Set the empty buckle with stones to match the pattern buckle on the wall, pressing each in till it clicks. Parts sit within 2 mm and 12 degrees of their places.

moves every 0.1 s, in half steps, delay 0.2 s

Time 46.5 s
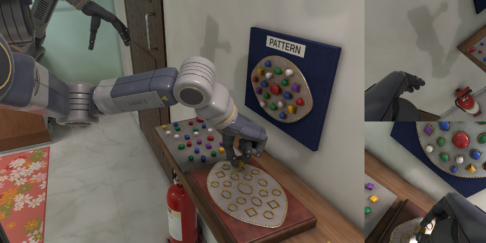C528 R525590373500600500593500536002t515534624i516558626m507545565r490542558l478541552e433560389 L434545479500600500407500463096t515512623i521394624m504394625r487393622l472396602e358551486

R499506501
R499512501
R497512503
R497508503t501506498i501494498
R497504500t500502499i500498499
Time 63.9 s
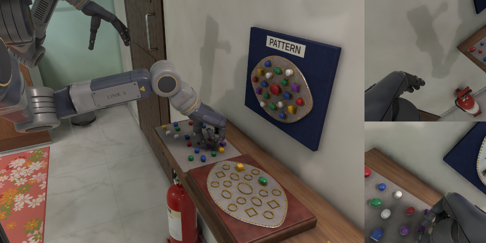C528 R511599406500600500596500528001t515535625i516559626m506544572r490540565l479539559e410561387 L434545479500600500407500463096t515512623i521394624m504394625r487393622l472396602e358551486

R501452469500496500500m500500497r500500497l501501498
R503458443
R503470422500496500500m500500497r500501498l500501498e530496508
R505482410500494500500e537502506
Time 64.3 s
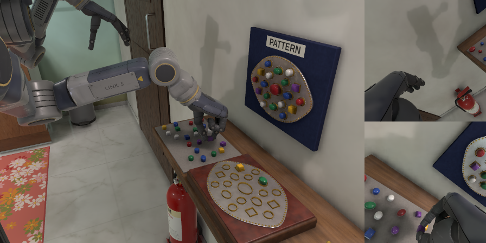C528 R511591402500600500595500530001t515536625i516559626m506544569r491540561l479539555e411558389 L434545479500600500407500464096t515512623i521394624m504394625r487393622l472396602e358551486

R505492410e543508500
R505500413500496500500m500500498r499501498l500501499e547512496
R504506423e545514495
R502510438499496501500e541514493
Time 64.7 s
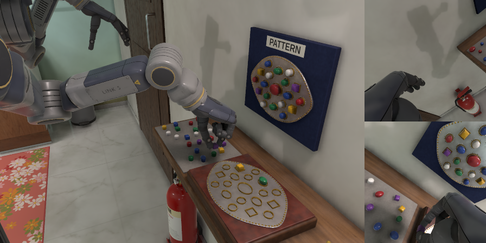C528 R512586386500600501595500533001t515536625i516559626m506544566r491540559l479540553e417559390 L434545479500600500407500464096t515512623i521394624m504394625r487393622l472396602e358551486

R500514457e531512493
R499518477500498500500e515512492
R497516492e508508494
R497508497
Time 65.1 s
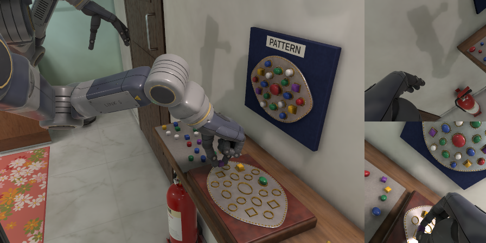C528 R514588370500600500594500535001t515536625i516559626m506545565r490541558l479541552e424562388 L434545479500600500407500463096t515512623i521394624m504394625r487393622l472396602e358551486

hold
hold
R497504503499498499500
R497508503
